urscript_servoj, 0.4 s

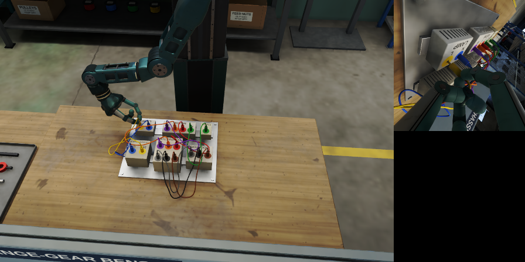R joints 92 21 65 13 -103 -158, 153 -265 925, 40 78 -48, 11 48 87, 16, tips 0 30 106, 10 6 149, -6 4 147. Torso joints 826. Base. Camera 988 -69 1866, -63 3 -77, 5 100 0
servoj([1.5983, 0.3600, 1.1323, 0.2343, -1.7926, -2.7549])
rq_move(228)
set_thumb([0.000, 0.030, 0.106])
set_index([0.010, 0.006, 0.149])
set_middle([-0.006, 0.004, 0.147])
set_torso([0.826])
set_base([0.000, 0.000, 0.0000])

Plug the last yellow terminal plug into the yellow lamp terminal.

servoj([1.5973, 0.3679, 1.0737, 0.2311, -1.7404, -2.7665])
rq_move(252)
set_index([0.005, 0.003, 0.146])
set_middle([0.000, 0.001, 0.143])
